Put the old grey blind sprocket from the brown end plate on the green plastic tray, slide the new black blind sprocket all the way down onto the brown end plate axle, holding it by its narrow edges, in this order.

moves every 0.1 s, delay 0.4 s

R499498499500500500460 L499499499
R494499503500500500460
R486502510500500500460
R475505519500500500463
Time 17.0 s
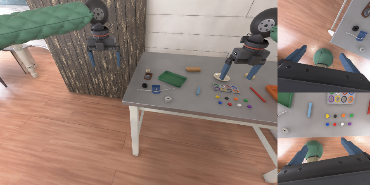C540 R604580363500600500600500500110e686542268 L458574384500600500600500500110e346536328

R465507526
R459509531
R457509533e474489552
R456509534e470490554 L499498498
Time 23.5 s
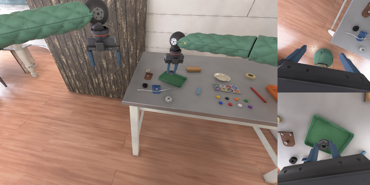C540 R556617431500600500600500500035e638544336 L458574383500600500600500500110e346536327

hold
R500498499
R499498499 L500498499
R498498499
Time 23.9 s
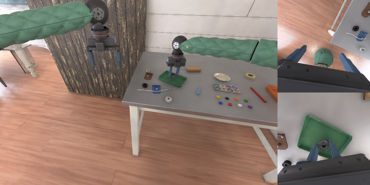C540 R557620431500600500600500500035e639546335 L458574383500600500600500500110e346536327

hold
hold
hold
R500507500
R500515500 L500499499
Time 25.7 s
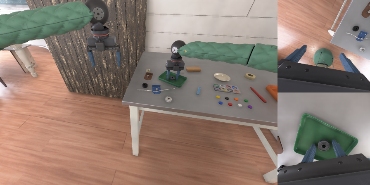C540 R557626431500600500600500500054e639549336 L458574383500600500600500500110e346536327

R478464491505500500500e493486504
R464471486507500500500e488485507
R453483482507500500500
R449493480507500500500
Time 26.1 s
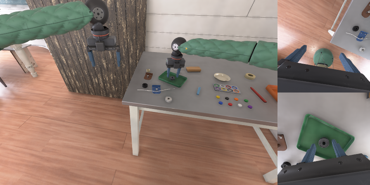C540 R554617430500600503600500500054e639546335 L458574383500600500600500500110e346536327

R448496480507500500500
R449499479507500500500
R449499478507500500500
R451501480506500501500e472499517
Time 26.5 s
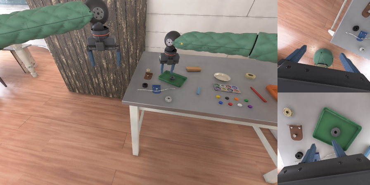C540 R538610424500599511600500500054e635540338 L458574383500600500600500500110e346535328

R456505482506500501500e473501516
R469510487505500500500
R483512492
R493508496502500501500
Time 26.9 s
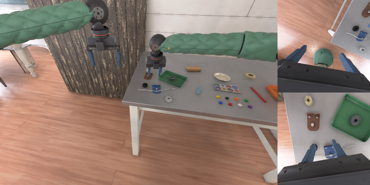C540 R517611416500598521600500500054e626538343 L458574383500600500600500500110e346535328

R499502498501500501500
hold
hold
hold
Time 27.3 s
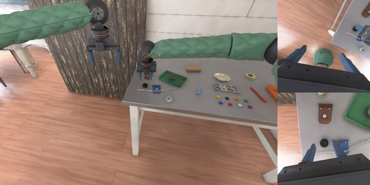C540 R508615413500597526600500500054e621540347 L458574383500600500600500500110e347535327

hold
hold
R502499499
hold
R502499499
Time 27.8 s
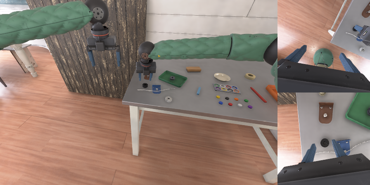C540 R508615413500597526600500500054e621540346 L458574383500600500600500500110e347535327

hold
hold
R500506498
R500514497
R500519497
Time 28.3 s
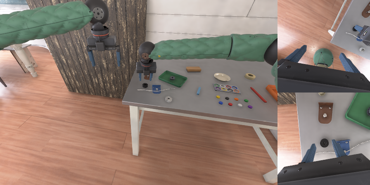C540 R508615413500597526600500500054e622540346 L458574383500600500600500500110e347535328

R500518498
R500516499
R501511499
R501504499
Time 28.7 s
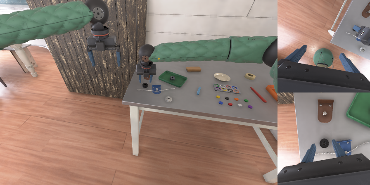C540 R508621412500597526600500500054e621542347 L458574383500600500600500500110e347536328

hold
hold
R501499499500500500460
R501499499500500500460
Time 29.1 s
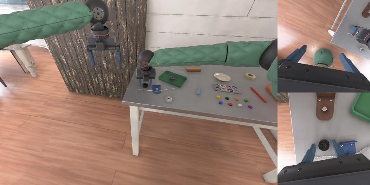C540 R508626412500597526600500500054e621545347 L458574383500600500600500500110e347535327

R501499499500500500460
R500498499500500500460
R500498499500500500490
R501498499500500500490
R501499499500500500490
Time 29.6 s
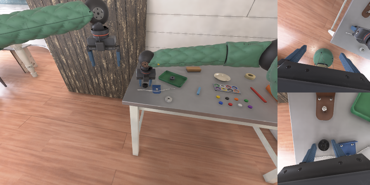C540 R508626412500597526600500500035e621545347 L458574383500600500600500500110e347535327

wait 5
R501488499
R501477501
R503466510
R506463522
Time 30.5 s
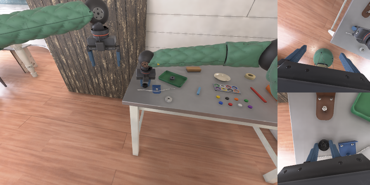C540 R508626412500597526600500500035e621545347 L458574383500600500600500500110e347535328

R510472536e490491504
R512486545
R512497549
R511506543
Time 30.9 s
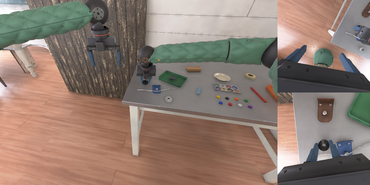C540 R509616415500597526600500500035e621540347 L458574383500600500600500500110e347535328

R507513526
R504516509
R501515500
R501511498
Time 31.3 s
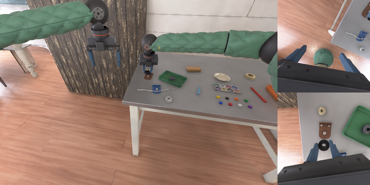C540 R513612433500597525600500500035e616541349 L458574383500600500600500500110e347535328

R501506499
R501502499
hold
hold
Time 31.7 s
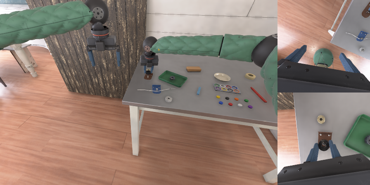C540 R514618438500597526600500500035e615544350 L458574383500600500600500500110e346535327

hold
hold
R501500499
R501502499
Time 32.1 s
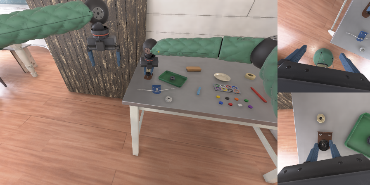C540 R514620438500597526600500500035e615544350 L458574383500600500600500500110e347535327

R501504499
R501504499
R500504499
R500503499
R501503499
R501503499
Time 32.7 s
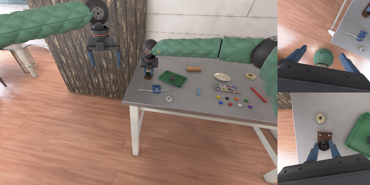C540 R514621438500597526600500500035e615545350 L458574383500600500600500500110e347535327

hold
hold
R501501499
R501503499
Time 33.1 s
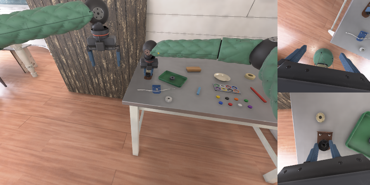C540 R514623438500597526600500500035e615546350 L458574383500600500600500500110e347536328

R501505500
R501505500
hold
hold
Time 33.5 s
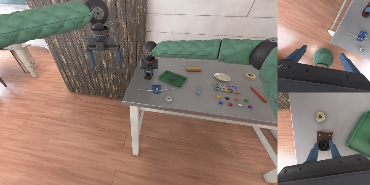C540 R514624438500597526600500500035e615547350 L458574383500600500600500500110e347535327

hold
R501500500500500500519
hold
hold
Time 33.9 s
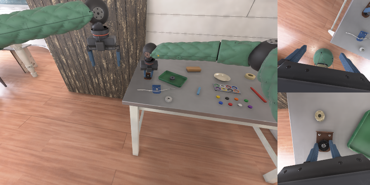C540 R514625438500597526600500500035e615548350 L458574383500600500600500500110e347535328

hold
R500491498
R500482498
R501472496
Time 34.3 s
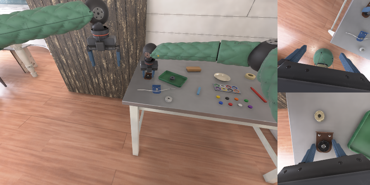C540 R514626438500597526600500500054e615548350 L458574383500600500600500500110e347535327

R501463492
R501457489e500481498
R500453487
R501458487
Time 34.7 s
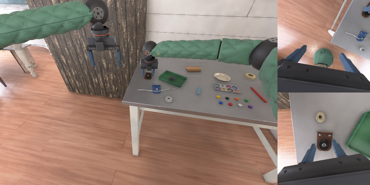C540 R514620437500597526600500500054e616545350 L458574383500600500600500500110e347535327

R501469490
R501482494
hold
R500497499
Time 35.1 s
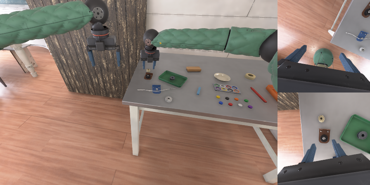C540 R514603433500597526600500500054e619536347 L458574383500600500600500500110e347535327

hold
hold
hold
hold
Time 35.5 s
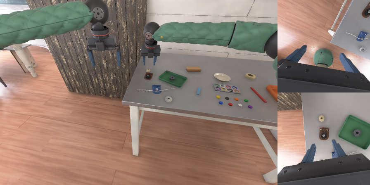C540 R514598432500597526600500500054e619534347 L458574383500600500600500500110e347535327

hold
hold
hold
hold
R500498498
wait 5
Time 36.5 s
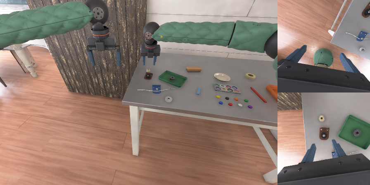C540 R514598431500597526600500500054e619533347 L458574383500600500600500500110e347535327

hold
hold
hold
hold
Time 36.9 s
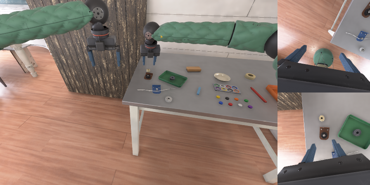C540 R514598431500597526600500500054e619533347 L458574383500600500600500500110e347535327

hold
hold
hold
hold
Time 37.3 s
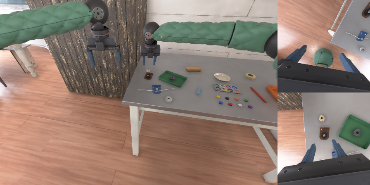C540 R514598431500597526600500500054e619533347 L458574383500600500600500500110e347535327

done
